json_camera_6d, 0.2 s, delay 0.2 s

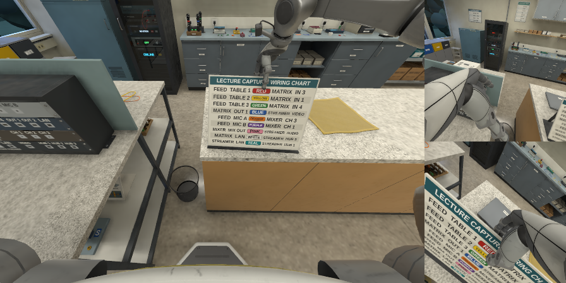R 195 -229 567, 1 86 52, -4 -51 86, 43, tips 14 21 134, 25 80 135, 6 80 135, -11 81 131. L -421 -183 221, 56 28 78, 50 64 -58, 74, tips 9 10 133, 17 -112 134, 6 -47 80, -11 -43 72. Base. Head 0 48. Camera 1411, 0 -67 -74
{"right": {"position": [0.195, -0.229, 0.567], "rotation": [-0.999, 0.031, -0.027, -0.038, -0.515, 0.856], "gripper": 0.043, "thumb": [0.014, 0.021, 0.134], "index": [0.025, 0.080, 0.135], "middle": [0.006, 0.080, 0.135], "ring": [-0.011, 0.081, 0.131]}, "left": {"position": [-0.421, -0.183, 0.221], "rotation": [0.663, -0.716, -0.218, 0.501, 0.641, -0.581], "gripper": 0.074, "thumb": [0.009, 0.010, 0.133], "index": [0.017, -0.112, 0.134], "middle": [0.006, -0.047, 0.080], "ring": [-0.011, -0.043, 0.072]}, "base": [0.000, 0.000, 0.000], "head": [0.001, 0.836]}

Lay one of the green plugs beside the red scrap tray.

{"right": {"position": [0.195, -0.255, 0.552], "rotation": [-0.999, 0.030, -0.027, -0.039, -0.515, 0.856], "gripper": 0.043, "thumb": [0.013, 0.021, 0.134], "index": [0.024, 0.080, 0.135], "middle": [0.006, 0.080, 0.135], "ring": [-0.011, 0.081, 0.132]}, "left": {"position": [-0.421, -0.183, 0.221], "rotation": [0.663, -0.716, -0.217, 0.501, 0.641, -0.581], "gripper": 0.074, "thumb": [0.009, 0.010, 0.133], "index": [0.017, -0.112, 0.135], "middle": [0.006, -0.047, 0.080], "ring": [-0.011, -0.043, 0.072]}, "base": [0.000, 0.000, 0.000], "head": [0.001, 0.833]}
